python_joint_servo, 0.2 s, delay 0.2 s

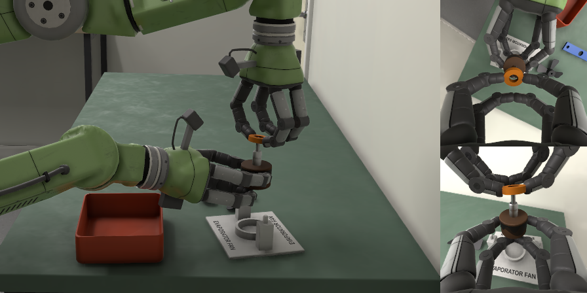R joints -42 4 29 64 143 30 -67, 621 215 937, 84 47 -27, 49 -87 0, 38, tips 18 -27 146, 18 28 146, -18 6 146, -18 -4 146. L joints 3 33 58 17 129 136 74, 644 231 996, 1 0 -100, -63 78 0, 23, tips 18 19 131, 18 -20 131, -18 -5 130, -18 6 130. Torso joints 711. Base. Camera 614 -730 1306, -4 95 -32, 100 5 3
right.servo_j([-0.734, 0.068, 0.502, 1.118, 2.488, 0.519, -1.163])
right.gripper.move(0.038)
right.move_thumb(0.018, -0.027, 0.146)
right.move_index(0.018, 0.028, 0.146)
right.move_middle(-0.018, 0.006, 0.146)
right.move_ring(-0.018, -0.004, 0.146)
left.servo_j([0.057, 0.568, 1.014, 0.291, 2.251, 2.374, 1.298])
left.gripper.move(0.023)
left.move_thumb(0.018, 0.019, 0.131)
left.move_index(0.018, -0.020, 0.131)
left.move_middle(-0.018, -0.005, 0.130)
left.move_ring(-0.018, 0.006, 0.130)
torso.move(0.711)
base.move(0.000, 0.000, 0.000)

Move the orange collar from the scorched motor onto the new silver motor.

right.servo_j([-0.736, 0.063, 0.511, 1.121, 2.495, 0.534, -1.177])
right.gripper.move(0.023)
right.move_thumb(0.018, -0.004, 0.137)
right.move_index(0.018, -0.006, 0.132)
right.move_middle(-0.018, -0.023, 0.127)
right.move_ring(-0.018, 0.026, 0.125)
left.servo_j([0.094, 0.473, 1.203, 0.251, 2.174, 2.469, 1.189])
left.gripper.move(0.008)
left.move_thumb(0.018, 0.010, 0.126)
left.move_index(0.018, -0.006, 0.124)
left.move_middle(-0.018, 0.006, 0.123)
left.move_ring(-0.018, -0.005, 0.123)
